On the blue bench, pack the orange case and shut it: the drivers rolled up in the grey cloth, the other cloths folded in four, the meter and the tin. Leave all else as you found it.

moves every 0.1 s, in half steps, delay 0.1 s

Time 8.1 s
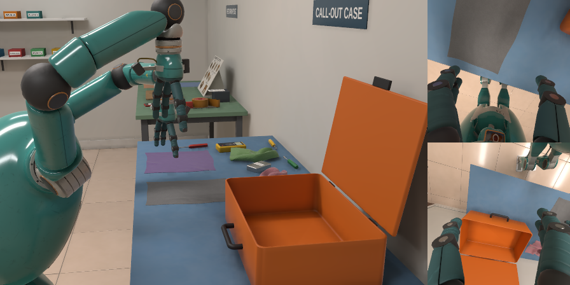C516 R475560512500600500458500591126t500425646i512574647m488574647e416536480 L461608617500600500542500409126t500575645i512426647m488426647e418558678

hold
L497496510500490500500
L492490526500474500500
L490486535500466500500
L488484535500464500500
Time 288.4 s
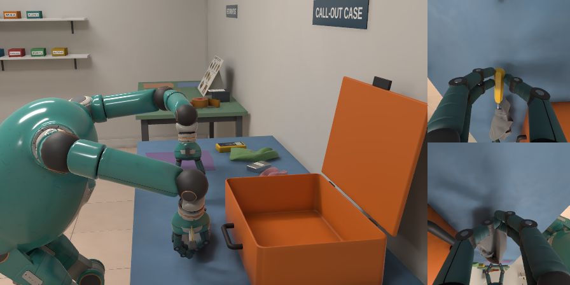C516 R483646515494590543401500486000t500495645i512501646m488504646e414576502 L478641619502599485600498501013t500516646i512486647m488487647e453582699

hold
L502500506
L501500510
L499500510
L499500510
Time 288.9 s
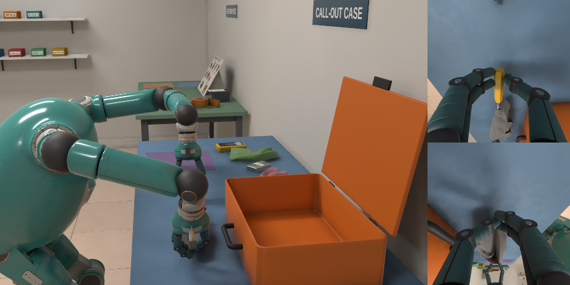C516 R483646515494590543401500486000t500495645i512501646m488504646e414576502 L478641619502599485600498501013t500516646i512486647m488487647e453582699

L499500510
L499502510502500500500
L499502512
L501500512
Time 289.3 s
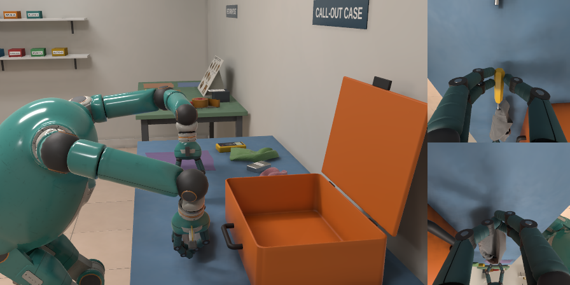C516 R483646516494590543401500486000t500495645i512501646m488504646e414576502 L478641621502599485600498501013t500516646i512486647m488487647e453582701

L501500512
L499500512
L499500514
L501500514
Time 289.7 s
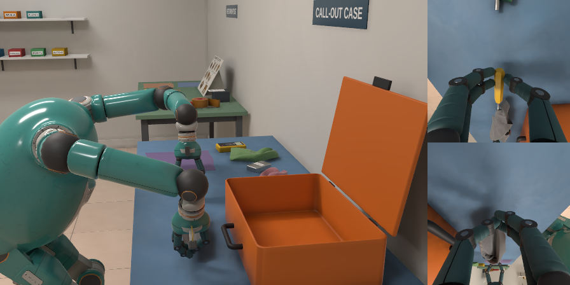C516 R483646516494590543401500486000t500495645i512501646m488504646e414576502 L477641622502599485600498500013t500516646i512486647m488487647e453582702

L501500514
L501500514
L501502514
L499502514
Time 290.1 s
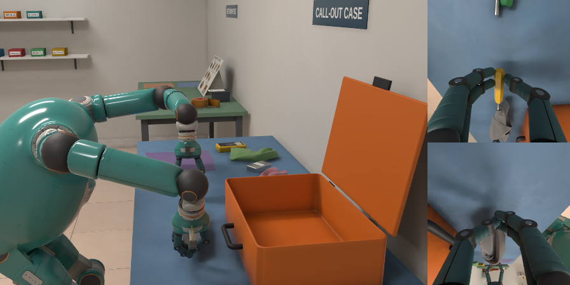C516 R483646516494590543401500486000t500495645i512501646m488504646e414576502 L478641623502599484600498501013t500516646i512486647m488487647e453582703

L499500516
L501500516
L501500516
L501502518
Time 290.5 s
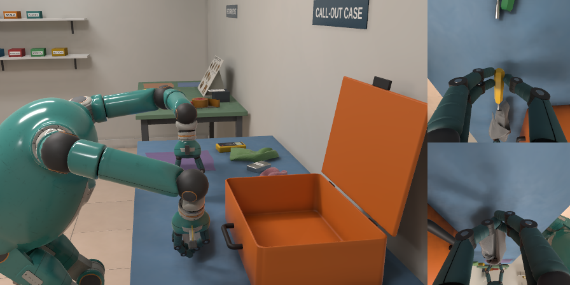C516 R483646516494590544401500485000t500495645i512501646m488504646e414576502 L477641625502599484600498500013t500516646i512486647m488487647e453582705

L501500516
L501500512
L499500512
L499500512
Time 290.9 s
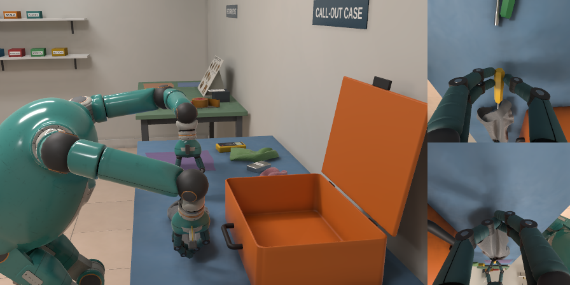C516 R483646516494590543401500486000t500495645i512501646m488504646e414576502 L477641627502599485600498501013t500516646i512486647m488487647e452582706

L501500512
L501502514i500515494m500511496
L499502514
L499500514
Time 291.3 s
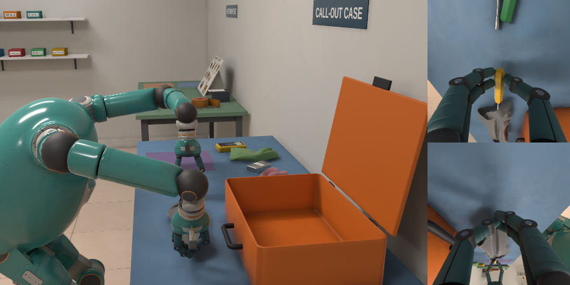C516 R483646516494590543401500486000t500495645i512501646m488504646e414576502 L477641628502599484600498500013t500516646i512486647m488487647e452582708

L501500514
L501502516
L501502516
L501500516
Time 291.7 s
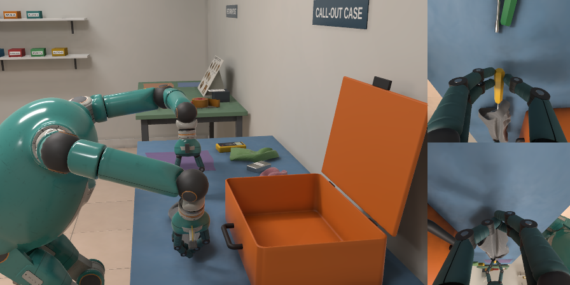C516 R483646516494590544401500486000t500495645i512500646m488504646e414576502 L477641629502599484600498500013t500516646i512486647m488487647e452582709

hold
hold
L500502506
hold
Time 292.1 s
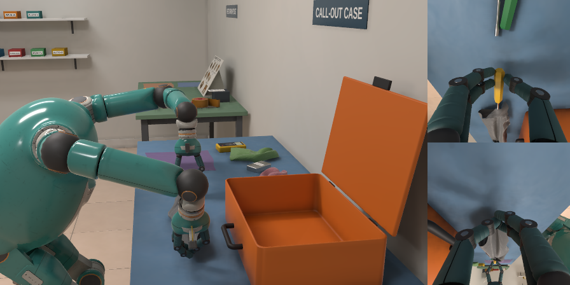C516 R483646516494590543401500486000t500495645i512501646m488504646e414576502 L477641630502599485600498500013t500516646i512486647m488486647e452582710

hold
L500500508
L499500510
L501500512
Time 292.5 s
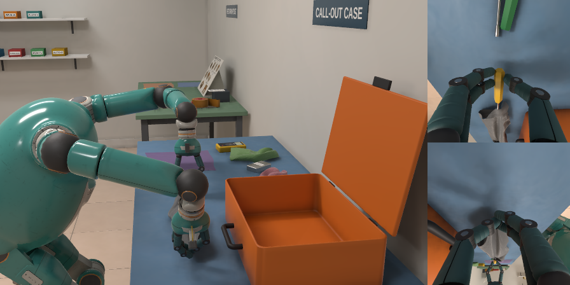C516 R483646516494590543401500486000t500495645i512501646m488504646e414576502 L477641631502599485600498500013t500516646i512486647m488486647e452582710

L501502514
L499502514
L499500514
L501500514
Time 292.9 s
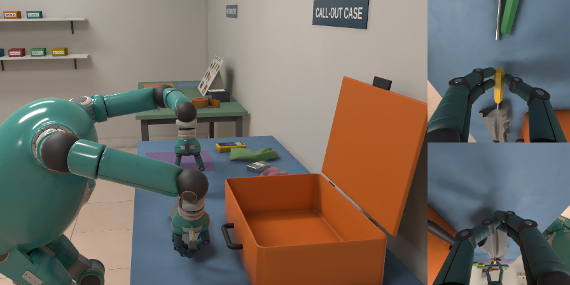C516 R483646516494590543401500486000t500495645i512501646m488504646e414576502 L477641632502599484600498500013t500516646i512486647m488486647e451582712

L501502514
L501502514
L499500514
L499500514
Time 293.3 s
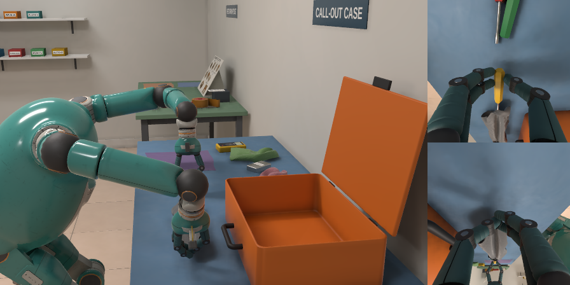C516 R483646516494590543401500486000t500495645i512501646m488504646e414576502 L477641633502599485600498501013t500516646i512486647m488486647e451582713

L499500514
L501500514
L501500514
L501502514
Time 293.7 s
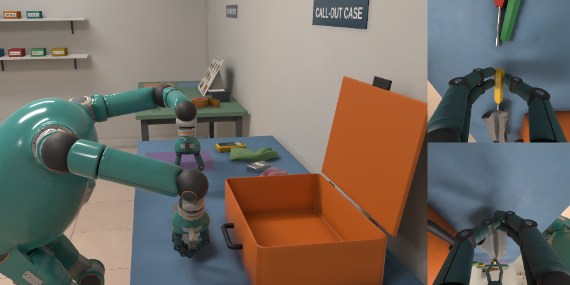C516 R483646516494590543401500486000t500495645i512501646m488504646e414576502 L477641635502599484600498500013t500516646i512486647m488487647e451582714

L499502516
L499502516
L501500516
L501500518
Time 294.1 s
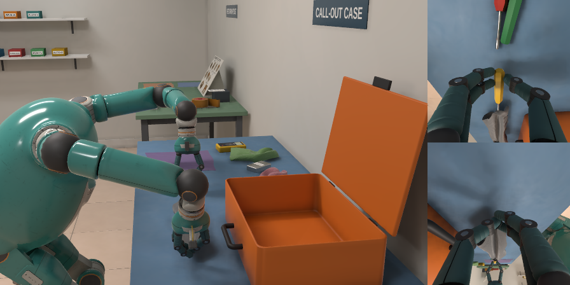C516 R483646516494590544401500485000t500495645i512500646m488504646e414576502 L477641636502599484600498500013t500516646i512486647m488487647e450582716

L501502518
L500500508
L500500506
L500500506
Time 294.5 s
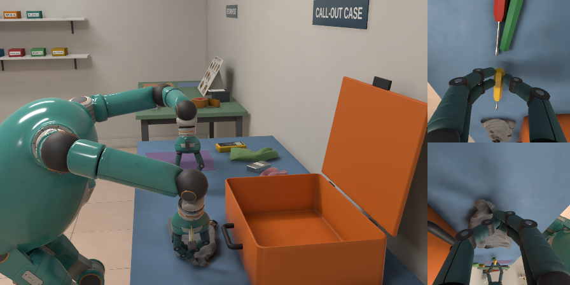C516 R483646515494590543401500486000t500495645i512500646m488504646e414576502 L477641639502599485600498501012t500515645i512486647m488487647e450582718

L498500506
hold
hold
hold
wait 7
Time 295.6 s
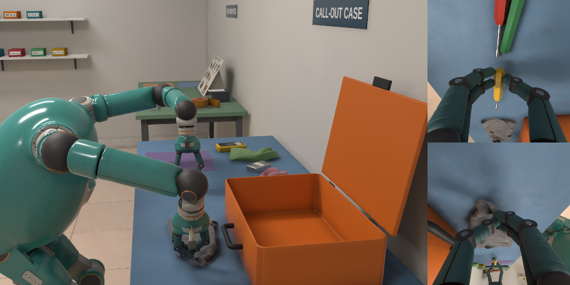C516 R483646515494590543401500486000t500495645i512500646m488504646e414576502 L476641640502599485600498501012t500515645i512486647m488487647e449582719

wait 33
L489492519498498500500
L478486537494496500500
L473484542492494500500
L473484542494494502500
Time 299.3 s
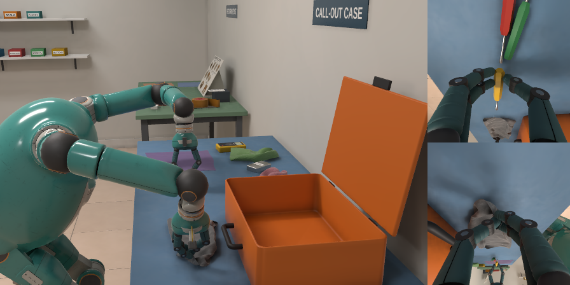C516 R483646515494590543401500486000t500495645i512500646m488504646e414576502 L473639645503598483600498503012t500515645i512486647m488487647e447581724

L473482542494496502500
L473486542494496502500e469490552
L473496544494496500500e465492550
L473506546496496500500
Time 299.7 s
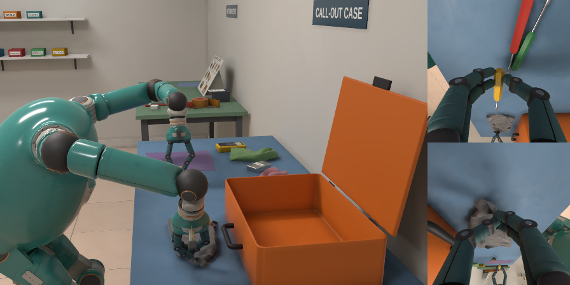C516 R483645515494590543401500486000t500495645i512500646m488504646e414576502 L467636654503597478600498507012t500515645i512486647m488487647e440580736

L471510548498496502500
L471508548498496502500
L471510550
L471510550498498502500
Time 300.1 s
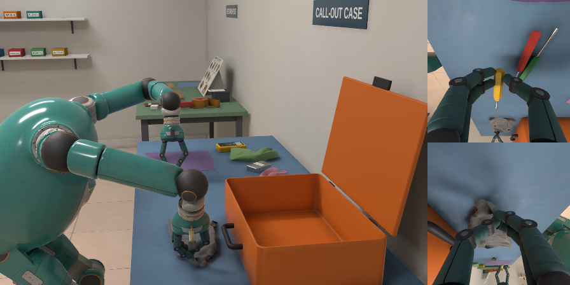C516 R483646515494590543401500486000t500495645i512500646m488504646e414576502 L461638665504597476600499510012t500515645i512486647m488487647e432580747

L471510548496496502500
L471510548
L471510548498496500500
L473512544498496502500
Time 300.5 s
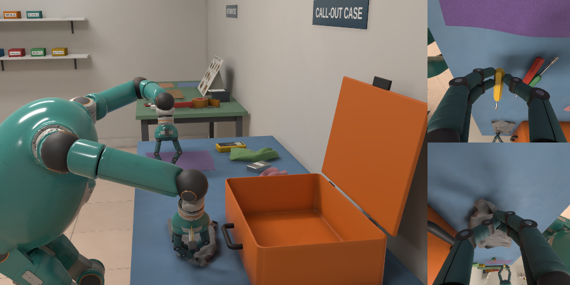C516 R483646515494590543401500486000t500495645i512500646m488504646e414576502 L455640675504596474599500512012t500515645i512486647m488487647e421581757

L482516527
L495520510
L500522500
L500522500
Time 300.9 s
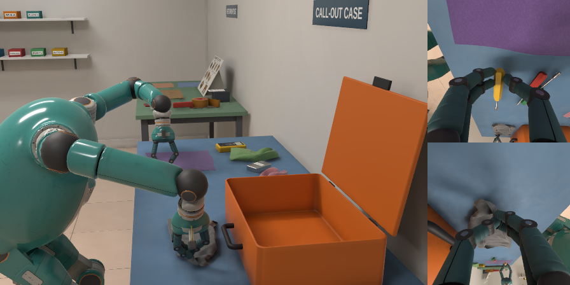C516 R483646515494590543401500486000t500495645i512500646m488504646e414576502 L452644680503596473599500513012t500515645i512486647m488487647e414581762

L500514500
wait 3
L500500500
L500502500
L500506500
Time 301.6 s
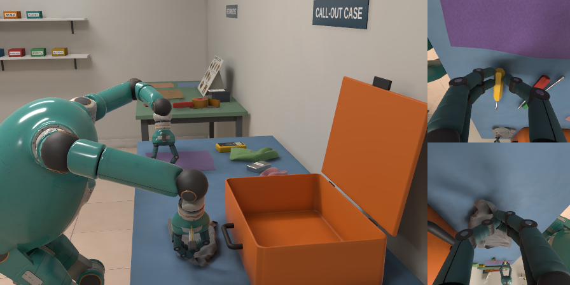C516 R483646515494590543401500486000t500495645i512500646m488504646e414576502 L452647680503596473599500513012t500515645i512486647m488487647e414583762

L500508500500500498500
L500506500e498492500
L500506500e498494502
L500506500
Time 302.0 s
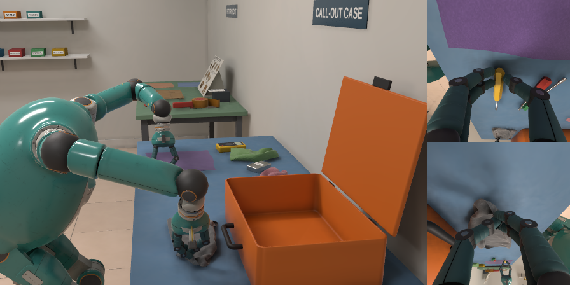C516 R483646515494590542401500486000t500495645i512500646m488504646e414576502 L452648680504596473599500513012t500515645i512486647m488487647e414583762

L498506500
L500506500
L500506500
L500506500
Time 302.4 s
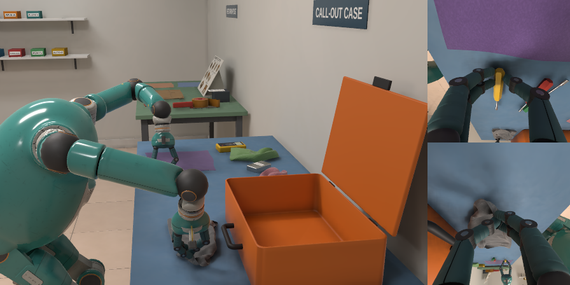C516 R483646515494590543401500486000t500495645i512500646m488504646e414576502 L451649680504596473599500513012t500515645i512486647m488487647e414583762

hold
L500500500
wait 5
Lt500490496i500509497m500507498
Lt500498500i500502500m500501500
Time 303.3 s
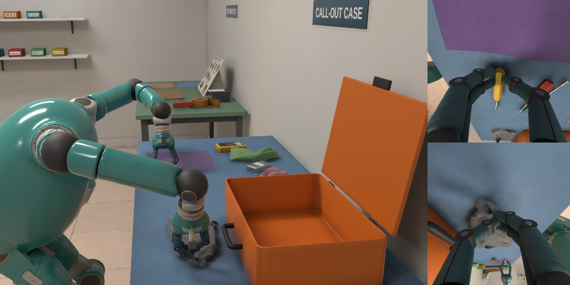C516 R483646515494590543401500486000t500495645i512500646m488504646e414576502 L451650680504596473599500513012t500516645i512486646m488487647e414583762

Lt500501500i500499500m500499500
L500500500t500502500i500497500m500497500
Lt500503499i500496499m500496499
Lt500506500i500493500m500493500
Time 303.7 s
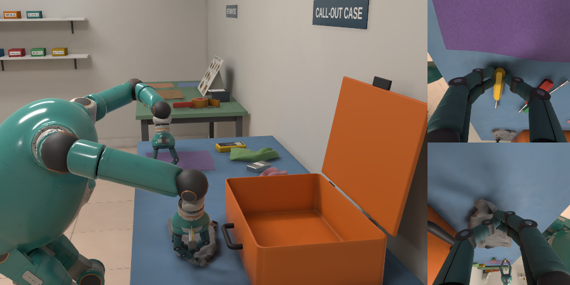C516 R483646515494590543401500486000t500495645i512500646m488504646e414576502 L451650680504596473599500513016t500518646i512485647m488485647e414583762

Lt500511500i500488500m500488500
Lt500509500
hold
Li500496500
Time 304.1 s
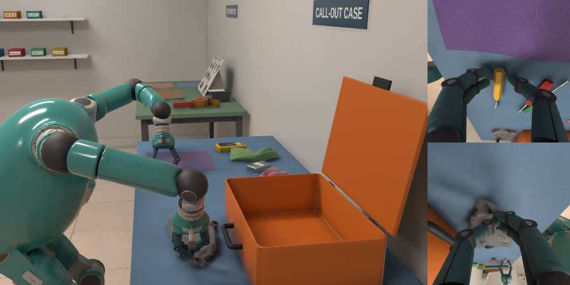C516 R483646515494590543401500486000t500495645i512500646m488504646e414576502 L451650680504596473599500513035t500527646i512475646m488475647e414583762

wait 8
Li500500501
hold
Li500501500
L500500500
hold
L500496500
L500480498504500500500
